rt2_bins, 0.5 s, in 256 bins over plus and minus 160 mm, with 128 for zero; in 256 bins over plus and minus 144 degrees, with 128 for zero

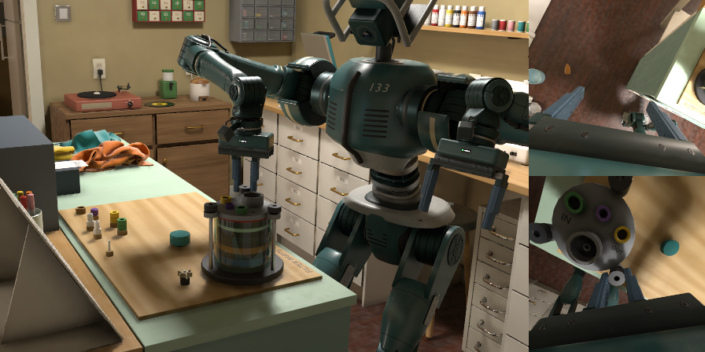R 416 -63 170, 1 0 -100, 50 -87 1, 26. L 359 407 220, 34 0 -94, -1 -100 0, 110. Base. Camera 1332 928 575, -67 -69 -27, -72 70 2

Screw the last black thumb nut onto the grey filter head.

0 128 128 127 128 128 72 214 128 128 128 128 128 128 0 128 128 128
